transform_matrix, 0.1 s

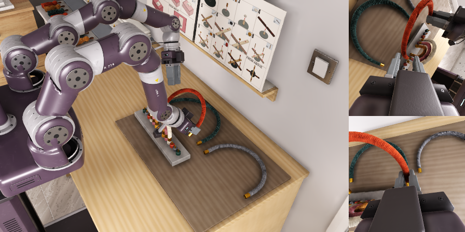R 537 -157 122, 65 4 -76, 5 -100 -2, 15. L 570 48 197, -21 -50 -84, -80 -41 44, 36. Base. Camera 36 -864 973, 37 64 -67, 86 -51 0
right matrix: 0.757 0.045 0.652 0.537 0.023 -0.999 0.043 -0.157 0.653 -0.018 -0.757 0.122; gripper: 0.015
left matrix: 0.559 -0.803 -0.205 0.570 -0.766 -0.406 -0.499 0.048 0.317 0.436 -0.842 0.197; gripper: 0.036
base: 0.000 0.000 0.000

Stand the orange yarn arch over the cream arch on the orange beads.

right matrix: 0.710 0.045 0.702 0.531 0.023 -0.999 0.040 -0.158 0.704 -0.013 -0.711 0.125; gripper: 0.000
left matrix: 0.586 -0.768 -0.258 0.575 -0.759 -0.409 -0.506 0.043 0.283 0.493 -0.823 0.197
